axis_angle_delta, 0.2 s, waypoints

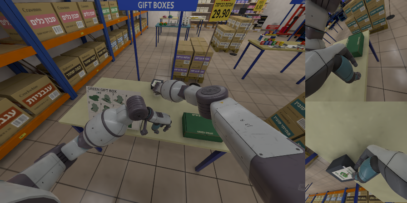R 1012 98 857, 95 29 -12, -13 2 -99, 4, tips 22 40 153, 24 75 155, 9 54 93. L 472 4 956, 1 0 -100, -46 89 0, 12, tips 22 -35 153, 23 -81 155, 9 -54 93. Base. Head 8 45. Camera 164 11 1500, 70 10 -71, 14 -99 0

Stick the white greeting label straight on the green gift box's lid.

right position: 1.5 0.2 0.0; rotation: -0.19 -0.18 -0.96 0.1; gripper: 0.0; thumb: 0.0 0.4 0.0; index: 0.0 -0.4 0.0; middle: 0.0 0.0 0.0
left position: 0.0 0.0 0.0; gripper: 1.2; thumb: 0.0 0.0 0.0; index: 0.0 0.0 -0.1; middle: 0.0 0.0 -0.1
base: 0.0 0.0 0.0
